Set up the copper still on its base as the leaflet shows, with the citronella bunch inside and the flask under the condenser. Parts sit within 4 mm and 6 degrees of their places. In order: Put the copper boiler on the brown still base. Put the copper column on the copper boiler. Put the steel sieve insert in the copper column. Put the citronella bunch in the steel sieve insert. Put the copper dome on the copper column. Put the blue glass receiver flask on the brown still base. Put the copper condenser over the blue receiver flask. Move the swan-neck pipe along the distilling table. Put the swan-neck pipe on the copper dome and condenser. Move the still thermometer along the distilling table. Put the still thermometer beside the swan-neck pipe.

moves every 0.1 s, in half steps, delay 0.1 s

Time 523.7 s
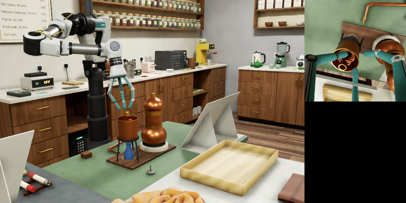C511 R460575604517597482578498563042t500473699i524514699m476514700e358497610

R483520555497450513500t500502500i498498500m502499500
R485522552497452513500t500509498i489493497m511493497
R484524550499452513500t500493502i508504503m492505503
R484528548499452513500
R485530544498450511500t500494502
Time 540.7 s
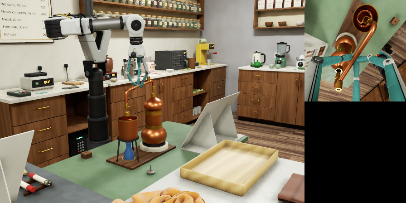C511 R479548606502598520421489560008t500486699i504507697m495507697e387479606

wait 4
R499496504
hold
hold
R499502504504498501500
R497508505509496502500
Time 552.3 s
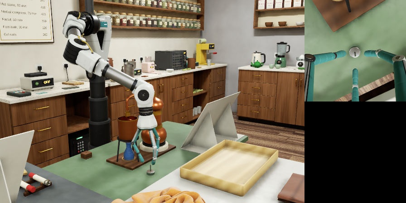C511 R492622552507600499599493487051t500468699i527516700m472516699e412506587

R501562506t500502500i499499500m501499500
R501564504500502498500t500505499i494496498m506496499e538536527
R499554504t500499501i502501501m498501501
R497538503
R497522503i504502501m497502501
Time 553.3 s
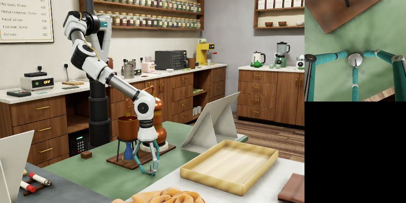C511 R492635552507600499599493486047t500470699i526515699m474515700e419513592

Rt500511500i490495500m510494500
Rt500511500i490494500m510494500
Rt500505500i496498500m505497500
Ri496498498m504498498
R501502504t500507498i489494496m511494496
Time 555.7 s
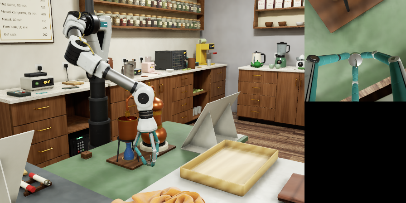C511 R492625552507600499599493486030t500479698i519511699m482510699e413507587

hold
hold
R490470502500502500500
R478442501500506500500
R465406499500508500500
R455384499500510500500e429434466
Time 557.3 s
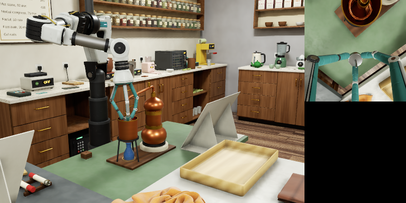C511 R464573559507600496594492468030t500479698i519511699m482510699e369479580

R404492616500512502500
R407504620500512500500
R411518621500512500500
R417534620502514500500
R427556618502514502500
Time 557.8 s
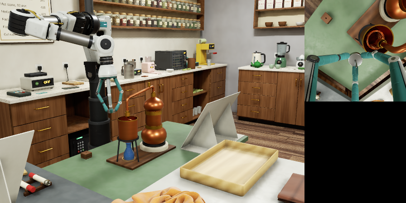C511 R445573582506600495591492460030t500479698i519511699m482510699e352472585

R438574613502512502500i481490494m518491494
R450590609500512500500
R457600603500512500500
R462606600500512500500
R464608598502512500500
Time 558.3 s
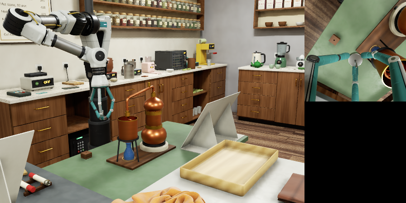C511 R433590603505600494587493451030t500479698i519511699m482510699e353476585

R464610598502512498500
R464610598500512498500e543568493
R464610598500510498500e552574495
R465608597500510498500e551584501
R467606593500510500500e547590508
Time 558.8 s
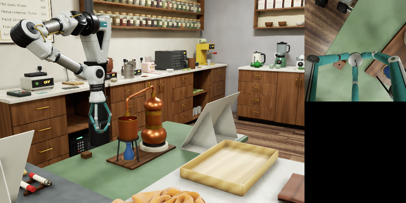C511 R426612622505600494583492444030t500479698i519511699m482510699e362491584

R466602589500510500500e542592516
R471590576500510500500e536580517
R480574558
R487554535
R494538518
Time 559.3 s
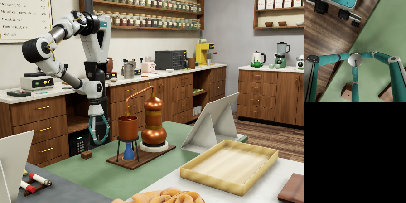C511 R421631637505600493579492439030t500479698i519511699m482510699e370507587

R498522509
R499510504
hold
hold
hold
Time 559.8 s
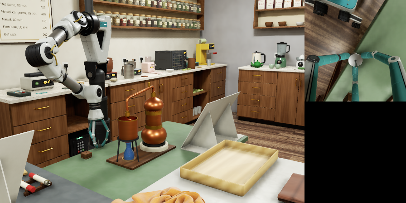C511 R420635638505600494579492439030t500479698i519511699m482510699e371509587

Rt500511497m519492494
R500500500
hold
R500500500498500498500
hold
R500500502
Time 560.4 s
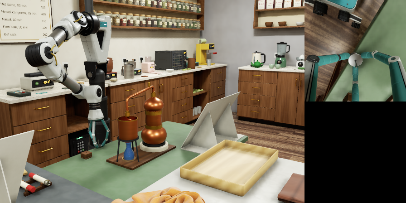C511 R420635638505600493579491439030t500479698i519511699m482511699e371509587

hold
hold
Rt500506499i490495497m509496497
Rt500501500i500500501m501500500
Rt500499500i501500500m499500500
Rt500498500i501501500m499501500
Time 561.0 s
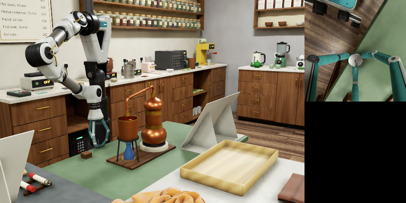C511 R420636638506600493579491439034t500476699i521512699m480512699e371509587

Rt500498500i502501500m499501500
Rt500497500i502502500m498501500
Rt500493500i508505500m493504500
Ri509506500
Rt500496501i509505500
Rm498501500
R493498506497500497500t500499501
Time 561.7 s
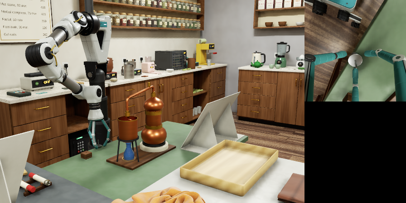C511 R420636638506600493579491439052t500469699i530517699m473516700e371509587

R484498514496500489500
R477498519490500480500i498499500
R476502520484500471500i497498500
R481504516476500466500
R486508513474500463500i498499500
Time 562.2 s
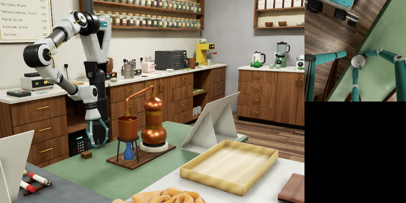C511 R418636639516598486577479440052t500468700i529517699m473516700e366512590

R490508512471500461500e484546530
R490508512471500461500e489552533
R490508512469500462500e493556536
R492510510469500462500
R494510509469500462500
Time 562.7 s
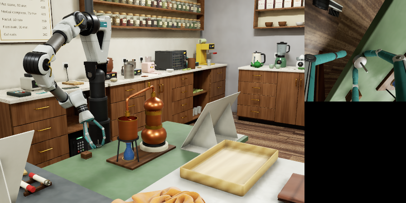C511 R417637640541586468568448447051t500468700i528516699m473516700e364523597

R495510507469500462500
R495510507471500461500
R495510507472500463500
R497510507475500469500
R499508504478500474500
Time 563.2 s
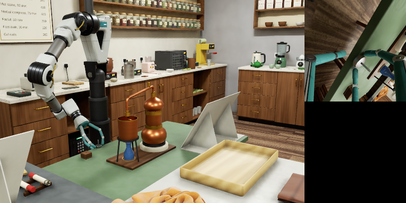C511 R418638640561564453550423460051t500468700i528516699m473516700e363536608

R499506504486500481500
R498502502492500490500
hold
hold
hold
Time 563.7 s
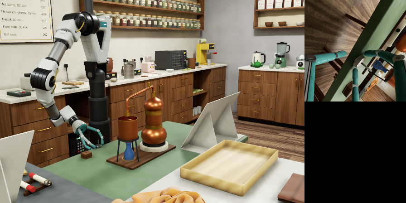C511 R418639640567553448542415467051t500468700i528516699m473516700e363540612

Rt500504500i498499500m502498500
Rt500506500i493496500m504497500
Rt500506500i491495500m504497500
Rt500506500i496498500m505498500
Ri501500500m505498500
Rt500503499i496497499m505498499
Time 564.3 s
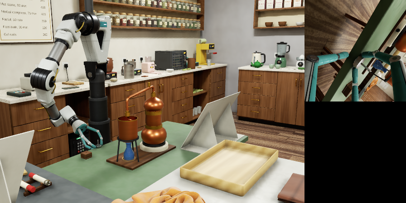C511 R418639640567553448542415467038t500476700i522513700m476513700e363540612

Rt500505498i490495497m509495497
hold
Rt500505498i489495497m509495497
Rm509496498
Rt500502500
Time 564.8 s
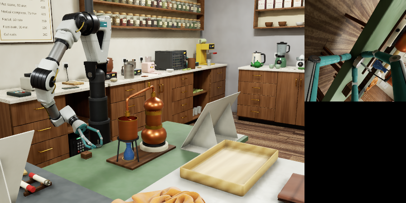C511 R418638640567553448542415467031t500483697i522511699m478511699e363540612

hold
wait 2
R500498502t500494502i497500501m503500501
R500488502m504500501e504494491
R500476502i496500500m505500500
R502460500i495500499
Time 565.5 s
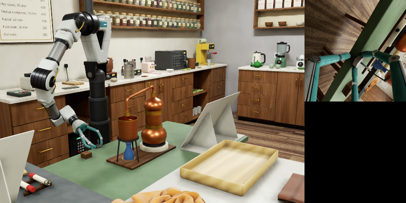C511 R418637640567553448542415467035t500479700i523511700m478511701e363539612

R502454500i494499499m506499499
R500462500i493499499m507499498
hold
R500490502i492499498m508499498
Ri491499498m508499498
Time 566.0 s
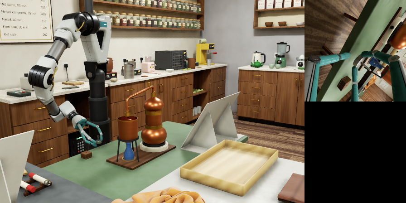C511 R418631640567553448542415467034t500478700i522511701m478511700e362536609

Rm509499498
Ri490499498
R504490501496498501500m510499498
R510476500489492504500i489499497m510499497
R518460498479488507500m511499497
R524444497471482510500i488499497
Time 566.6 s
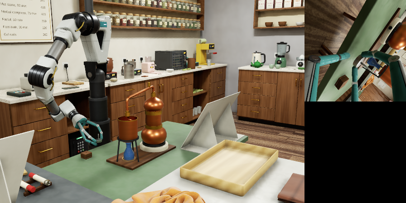C511 R419628640568552448544415473034t500478700i522511700m478511700e362536608

R530432496464478512500i488499497m512499497e510482479
R532424495460476513500i487499497e513480475
R534422495458474513500m513499497e503478477
R534422495458474513500i486499497e490472480
R536420494457474511500i486499496m514499497
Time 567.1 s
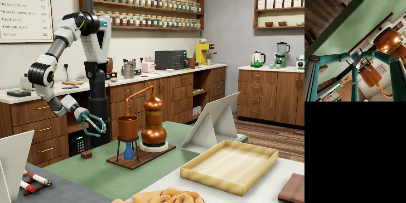C511 R426614638572544447554416503034t500478700i522511700m478511700e363532604

R533422493457476511500i485498496
R533424493456476513500m515499496
R534426495456478513500i485498496
R534430495456480513500i484498496m516499496
R534432495453482512500m516498496e491482488
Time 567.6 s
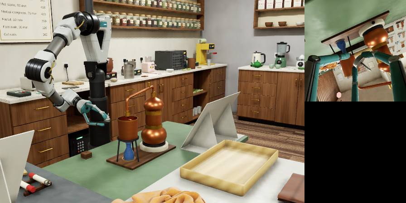C511 R433598637577535447558427536034t500478700i521511700m479512700e363527601

R533434493453482512500i483498496m517498496e490482490
R531436493453482512500
R534436495453482512500i482498495
R534434495453482512500m518498495
R533436493454484514500
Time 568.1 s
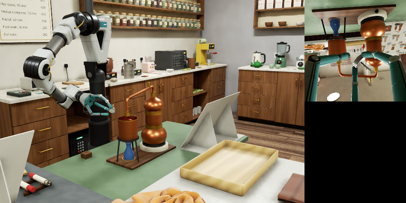C511 R440584635581525447557449564034t500478700i521511700m479512700e362524598

R531438493452486514500i481498495m519498495
R533442493452488512500
R534444495452488512500i480497495
R534448495452490512500m520497495e513484485
R531448493452490512500i479497494e516484486
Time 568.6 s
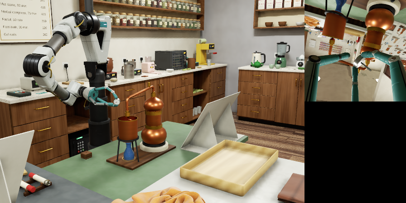C511 R446572634584515448554479581034t500478700i521511700m479512700e364521596

R531450493452492512500m521497495
R531450493452492512500m521497494
R531450493452492512500i478497494
R531450493452492512500m522497494
R531454493450494513500
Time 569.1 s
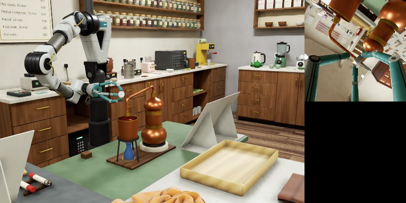C511 R453562632586505450550512586034t500478700i521511700m479512700e366519594

R531456493449496511500i477497494
R531458493449496511500i477497493m523496493
R531460493451498510500i476497493
R531462493451500510500i476496493m524496493
R531464493451500510500i475496493e516488488
